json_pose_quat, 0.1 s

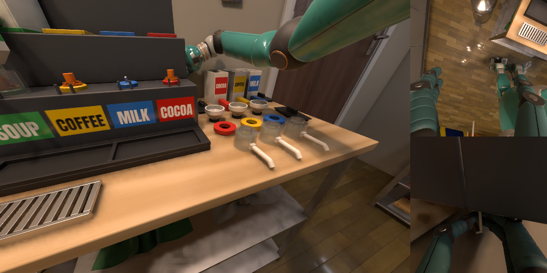R 691 -277 111, 33 84 -43, 13 42 90, 0, tips 0 -8 145, 12 7 146, -12 7 146. L 266 339 282, 0 0 -100, 0 -100 0, 126, tips 0 75 145, 12 -74 147, -12 -74 147. Base. Head -38 31. Camera 168 -55 179, 67 -52 -52, -61 -79 0
{"right": {"position": [0.691, -0.277, 0.111], "rotation": [0.108, 0.143, 0.835, 0.521], "gripper": 0.000, "thumb": [0.000, -0.008, 0.145], "index": [0.012, 0.007, 0.146], "middle": [-0.012, 0.007, 0.146]}, "left": {"position": [0.266, 0.339, 0.282], "rotation": [0.001, -1.000, 0.000, 0.001], "gripper": 0.126, "thumb": [0.000, 0.075, 0.145], "index": [0.012, -0.074, 0.147], "middle": [-0.012, -0.074, 0.147]}, "base": [0.000, 0.000, 0.000], "head": [-0.661, 0.547]}

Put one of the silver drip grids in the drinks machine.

{"right": {"position": [0.686, -0.288, 0.115], "rotation": [0.106, 0.144, 0.844, 0.506], "thumb": [0.000, 0.019, 0.129], "index": [0.012, -0.022, 0.126], "middle": [-0.012, -0.021, 0.128]}}
